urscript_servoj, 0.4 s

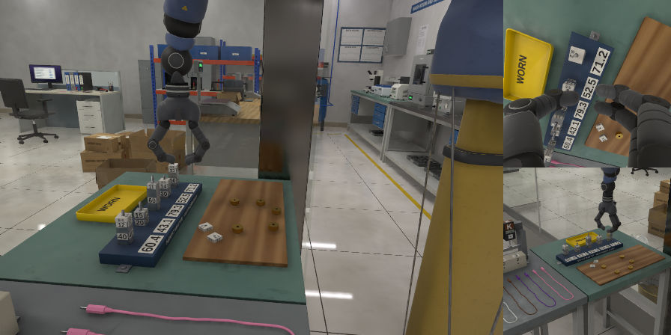R joints -19 105 -115 93 45 11 -2, -200 -927 121, 0 -1 -100, -8 100 -1, 24, tips 0 -24 159, 15 22 160, -15 22 160. Torso joints 904. Base. Camera 629 -837 373, -94 12 -31, 12 99 3
servoj([-0.3398, 1.8335, -2.0109, 1.6300, 0.7842, 0.1893, -0.0314])
rq_move(215)
set_thumb([0.000, -0.024, 0.159])
set_index([0.015, 0.022, 0.160])
set_middle([-0.015, 0.022, 0.160])
set_torso([0.904])
set_base([0.000, 0.000, 0.0000])

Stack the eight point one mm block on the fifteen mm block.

servoj([-0.3787, 1.9217, -1.7512, 1.7942, 0.5587, 0.1291, -0.3907])
rq_move(214)
set_base([0.000, 0.000, 0.0003])
